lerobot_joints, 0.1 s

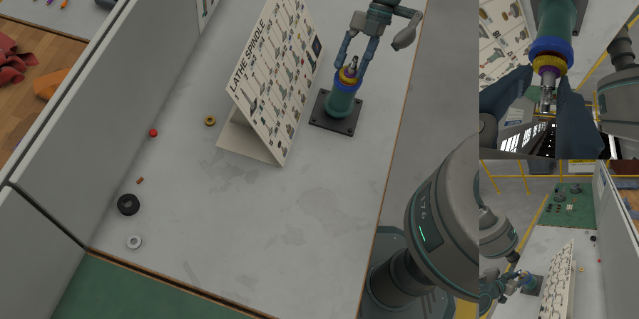R joints 70 53 95 28 68 -148, 288 -396 215, 24 62 -75, -87 48 12, 45. Torso joints 344. Base. Camera 591 341 1116, 0 -46 -89, -100 -2 1
{"j1.pos": 70.2, "j2.pos": 53.5, "j3.pos": 94.7, "j4.pos": 28.1, "j5.pos": 68.1, "j6.pos": -147.8, "grip.pos": 50, "t1.pos": 344.2, "forward.pos": 0.0, "left.pos": 0.0, "turn_left.pos": 0.0}

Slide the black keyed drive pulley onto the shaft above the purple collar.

{"j1.pos": 70.4, "j2.pos": 53.2, "j3.pos": 94.3, "j4.pos": 27.8, "j5.pos": 68.9, "j6.pos": -147.6, "grip.pos": 50, "t1.pos": 344.2, "forward.pos": 0.1, "left.pos": -0.2, "turn_left.pos": 0.0}
